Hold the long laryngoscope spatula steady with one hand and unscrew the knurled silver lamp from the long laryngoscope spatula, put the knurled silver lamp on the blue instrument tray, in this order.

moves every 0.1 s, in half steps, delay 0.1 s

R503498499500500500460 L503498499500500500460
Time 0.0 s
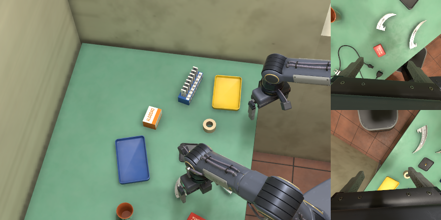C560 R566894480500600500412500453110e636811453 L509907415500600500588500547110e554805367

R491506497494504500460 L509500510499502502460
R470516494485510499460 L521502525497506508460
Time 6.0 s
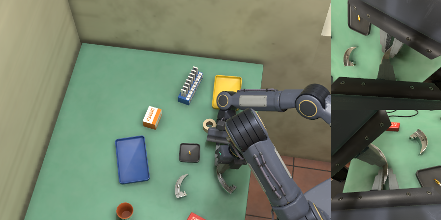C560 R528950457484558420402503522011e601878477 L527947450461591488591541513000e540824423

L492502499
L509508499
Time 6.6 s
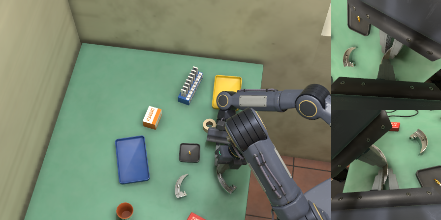C560 R528950457484558420402503522011e601879477 L529949451461591488590541513000e541825425

L505494498
L486486497
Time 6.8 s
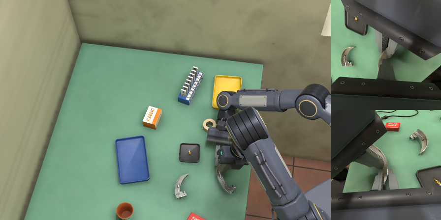C560 R528950457484558420402503522011e601878477 L530949451461591488590541512000e541825426

L474484497
L478492496e484500486
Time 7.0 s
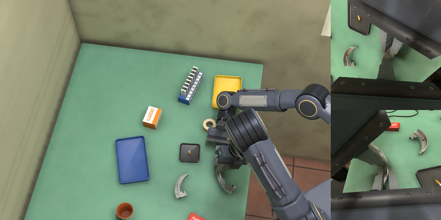C560 R528950457484558420402503522011e601878477 L528947450461591488590541512000e541824424

L491502497
L507508498
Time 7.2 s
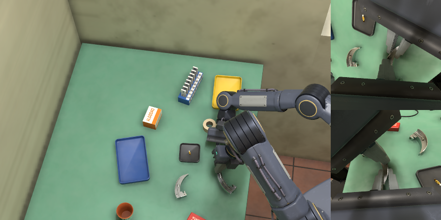C560 R528950457484558420402503522011e601878477 L525947450461591488591540513000e539824422

L516508502
L526512503
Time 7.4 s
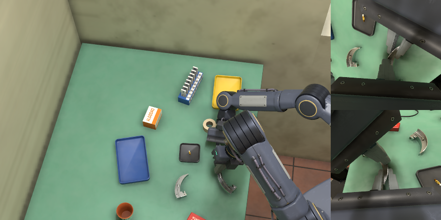C560 R528950457484558420402503522011e601878477 L527948450461591488590541512000e539824423

L523512502
L515504501
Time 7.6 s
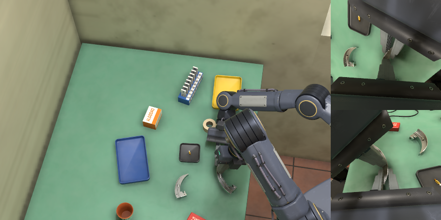C560 R528950457484558420402503522011e601879477 L529949451460591488590541512000e540825425

L504494499
L491486497
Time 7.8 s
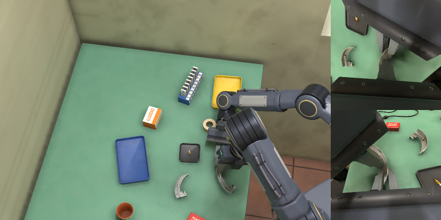C560 R528950457484558420402503522011e601878477 L530949451461591488590541512000e540825425

L481486495
L482494496
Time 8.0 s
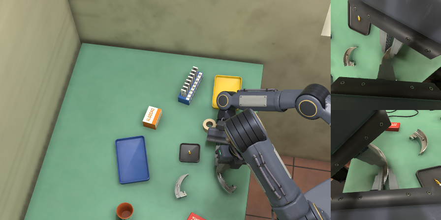C560 R528950457484558420402503522011e601878477 L528947450461591488591541512000e540824424

L492504499
L504508499
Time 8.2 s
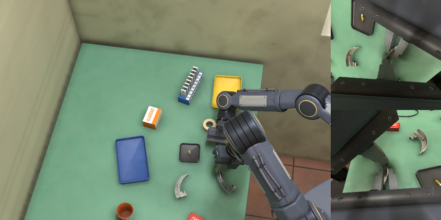C560 R528950457484558420402503522011e601878477 L526947450461591488591541513000e539824422

L513506500
L511506500
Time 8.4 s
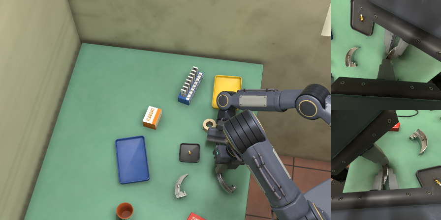C560 R528950457484558420402503522011e601878477 L527948450461591488591541513000e539824423

hold
hold
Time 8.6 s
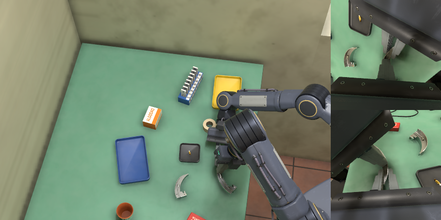C560 R528950457484558420402503522011e601878477 L527948450461591488590541513000e540825424

L509506499
L515508501
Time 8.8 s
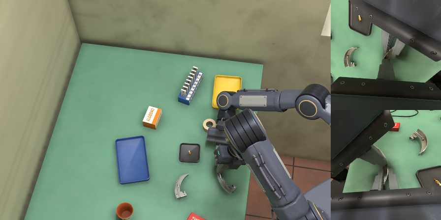C560 R528950457484558420402503522011e601878477 L528948451461591488590541513000e540825424

L513504500
L506496500
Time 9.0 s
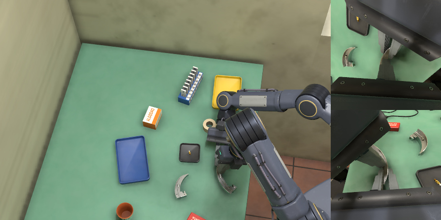C560 R528950457484558420402503522011e601878477 L529949451461591488590541512000e540825425

L492488497
L483488494
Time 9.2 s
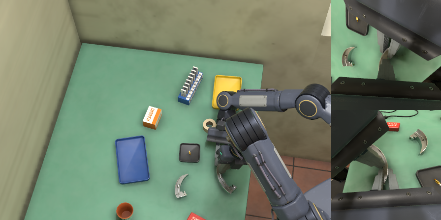C560 R528950457484558420402503522011e601878477 L529948451461591488591541512000e541825425

L486496493
L494502498
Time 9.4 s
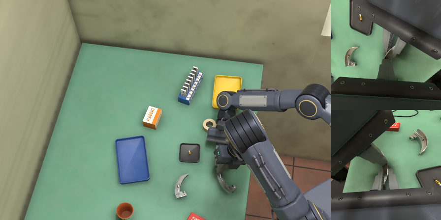C560 R528950457484558420402503522011e601878477 L527947450461591488591541513000e540824423

L502504501
L504504501
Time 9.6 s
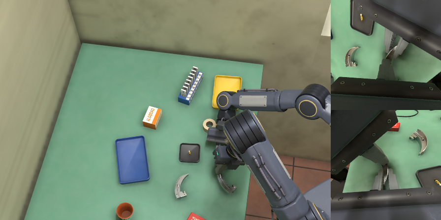C560 R528950457484558420402503522011e601878477 L527948450461591488591541513000e539824423

L505504504
L505504504
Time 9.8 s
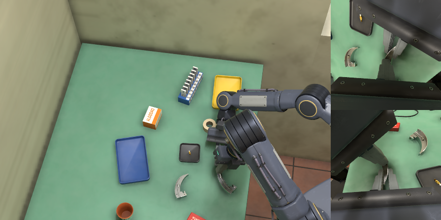C560 R528950457484558420402503522011e601878477 L527948450461591488591541513000e540824423

L508502503
L509504503
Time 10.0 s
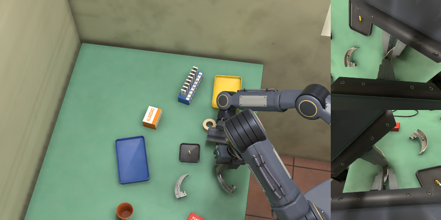C560 R528950457484558420402503522011e601878477 L527948451461591487590541513000e540825424

L512504502
L513502500
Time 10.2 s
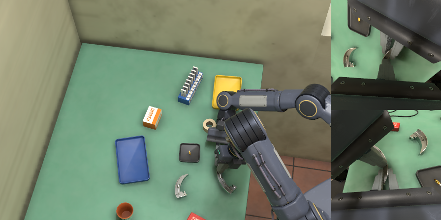C560 R528950457484558420402503522011e601878477 L529949451461591488590541513000e540825425

hold
L504496499
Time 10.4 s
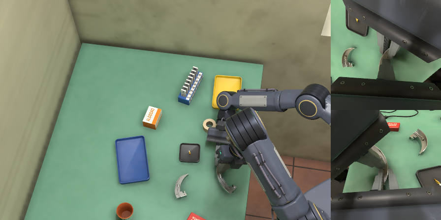C560 R528950457484558420402503522011e601878477 L529949451461591488591541512000e541825425

L503494499
hold
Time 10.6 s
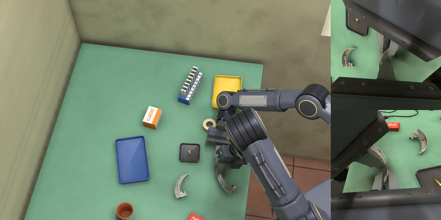C560 R528950457484558420402503522011e601878477 L529948451461591488591541513000e541825425

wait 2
L500498500
L500494500500500500510
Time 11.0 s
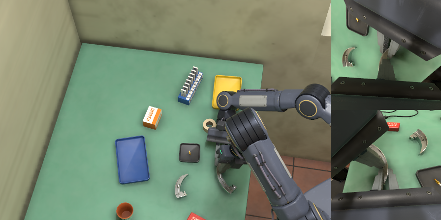C560 R528950457484558420402503522011e601878477 L529948451461591488591541513000e541825425

hold
hold
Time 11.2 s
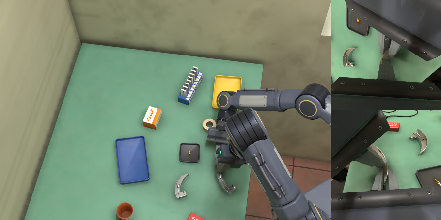C560 R528950457484558420402503522011e601878477 L529948451461591488591541513000e541824424

hold
hold
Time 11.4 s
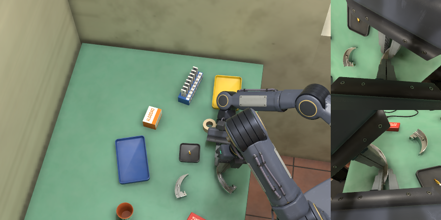C560 R528950457484558420402503522011e601878477 L529948451461591488591541512008e541824424

hold
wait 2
L496498499
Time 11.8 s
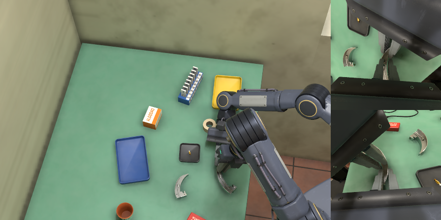C560 R528950457484558420402503522011e601878477 L529948451461591488591541512010e541824424

L491496497500500500490
L492496497
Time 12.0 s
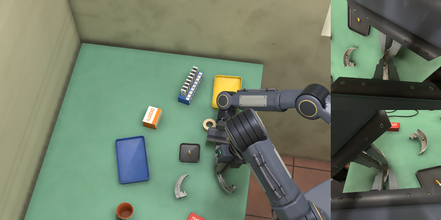C560 R528950457484558420402503522011e601878477 L528947451461591488591540512010e540824424

hold
hold
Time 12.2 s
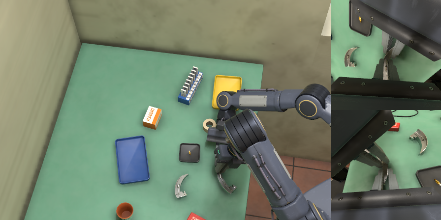C560 R528950457484558420402503522011e601878477 L528947451461591488591540512010e540824423

hold
hold
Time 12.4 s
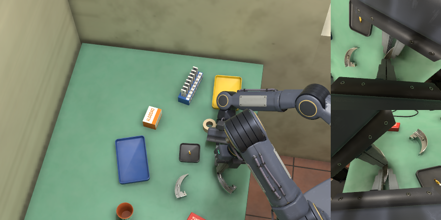C560 R528950457484558420402503522011e601878477 L528947451461591488591540513000e540824423

hold
L501502498
L498506499
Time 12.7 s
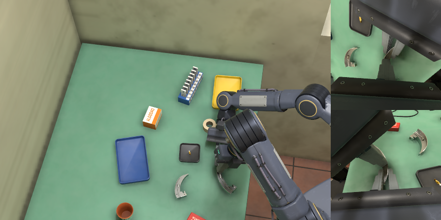C560 R528950457484558420402503522011e601878477 L528947451461591488591540512000e540824424

hold
hold
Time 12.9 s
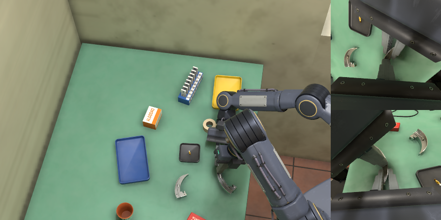C560 R528950457484558420402503522011e601878477 L527948451461591488591540512000e540825424

L504502499
L506502500
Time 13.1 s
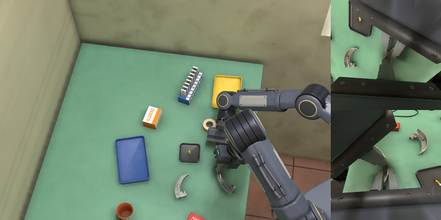C560 R528950457484558420402503522011e601878477 L527948451461591488591540513000e540825424

L507502498
L507502498
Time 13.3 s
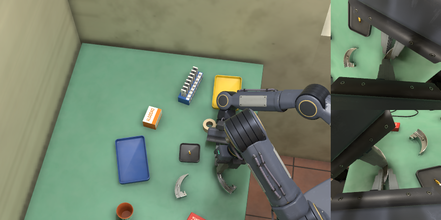C560 R528950457484558420402503522011e601878477 L528948451461591488591541513000e540825424

L509502499
hold
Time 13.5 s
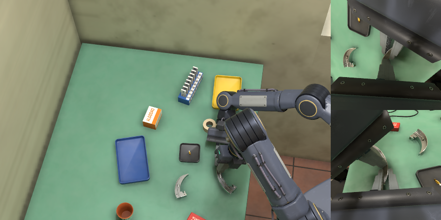C560 R528950457484558420402503522011e601878477 L528948451461591488591541513000e540825425

L504500499
L503496499
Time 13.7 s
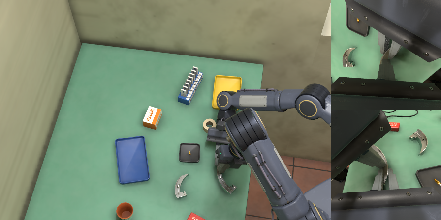C560 R528950457484558420402503522011e601878477 L529948451461591488591541513000e541825425

L503496499
hold
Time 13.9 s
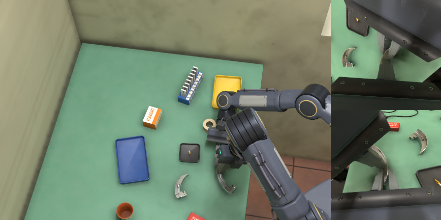C560 R528950457484558420402503522011e601878477 L529948451461591488591541512000e541825425

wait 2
L503498499
L503496499500500500510
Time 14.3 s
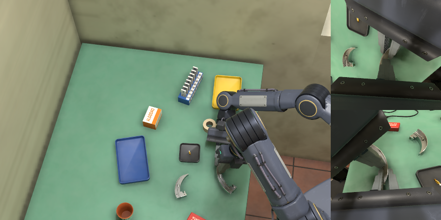C560 R528950457484558420402503522011e601878477 L529948451461591488591540512000e541825425

hold
hold
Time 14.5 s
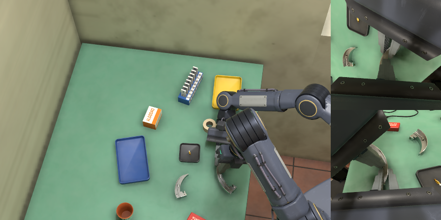C560 R528950457484558420402503522011e601878477 L529948451461591488591540512003e541824424

hold
hold
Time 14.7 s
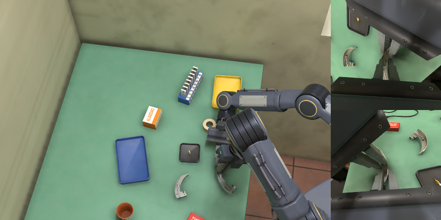C560 R528950457484558420402503522011e601878477 L529948451461591488591540512010e541824424

hold
L503500497503506510500
L505500498505512517500
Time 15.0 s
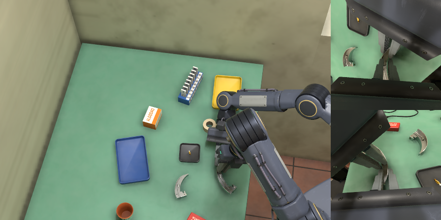C560 R528950457484558420402503522011e601878477 L529948451460591488590541512010e541824424

L505502498502510518500
L499502497498504516500
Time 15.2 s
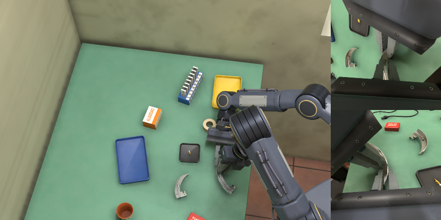C560 R528950457484558420402502522011e601878477 L530948451454588492588547508010e544824427

L499504497498500512500
L498504499
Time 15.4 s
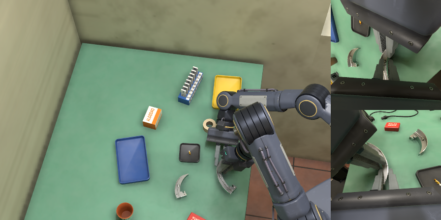C560 R528950457484558420402503522011e601878477 L529949451449585491585552507010e546825430

L499504497
hold
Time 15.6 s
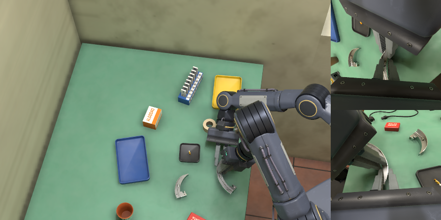C560 R528950457484558420402503522011e601878477 L529949451448585491584553508010e547826431

hold
L503498499500500500490
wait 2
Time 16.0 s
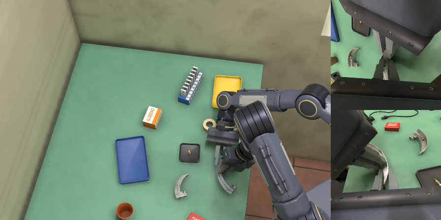C560 R528950457484558420402503522011e601878477 L529949450448585491585553508010e547826431

hold
hold
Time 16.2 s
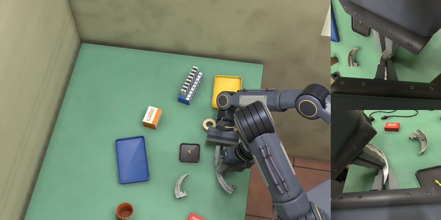C560 R528950457483558420403502522011e601878477 L529949450448585491585553508004e547826431

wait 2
L502496501
L504492501
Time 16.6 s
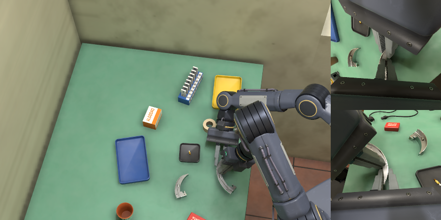C560 R528950457483558420403503522011e601878477 L529949451448585491585553508004e547826431

L508488501
L513484500
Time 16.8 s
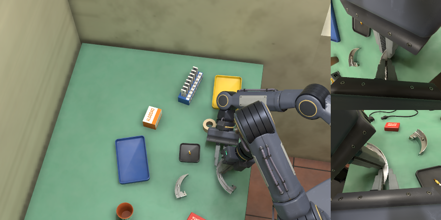C560 R528950457483558420403503522011e601878477 L530948451448585491585553508004e547825430

L512482502
L512484502
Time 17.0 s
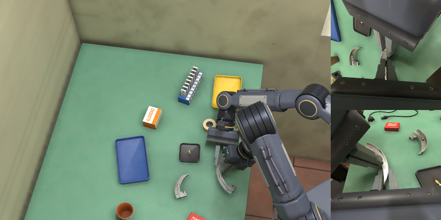C560 R528950457483558420403502522011e601878477 L531947451448585491585553507004e548825430

L508490501
hold
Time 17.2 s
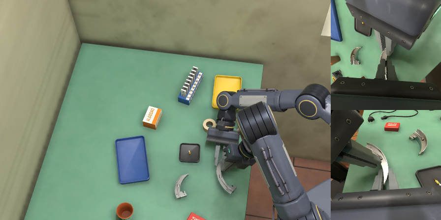C560 R528950457483558420403502522011e601878477 L532945451448585491585553508004e548824429

hold
R503502499502500501517 L489486490501500496500
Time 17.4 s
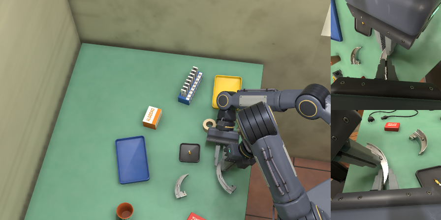C560 R528950457483558420403502522011e601878477 L532945451448585491585553508004e548823429

R503500499 L471474479503500492500
R503498499 L446466474505500487500
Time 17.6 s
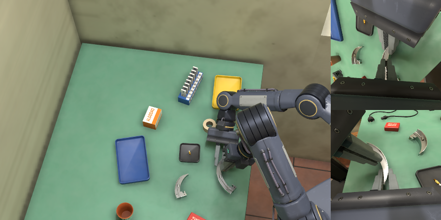C560 R528950457483558421403502522011e601878477 L530943450449586491586551508004e547822427

L423464477506500483500
L409470486506500483500
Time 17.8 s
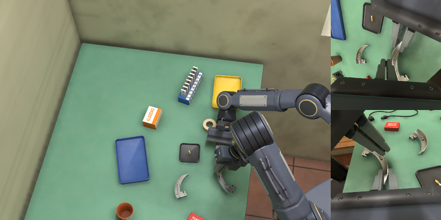C560 R528950457483559421403502522011e601878477 L523939447455589493588546509004e544819419

R504498501 L408478497504500482500
R505492508 L403482503504502482500
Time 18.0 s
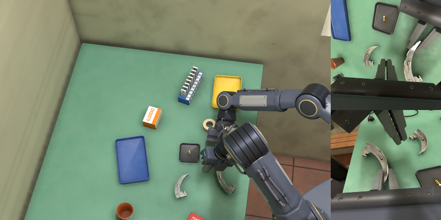C560 R528950457483559421403502522014e601878477 L510936446462593495592538510004e537817406

R507482517 L405488510506502483500
R506466524 L403492514506500483500
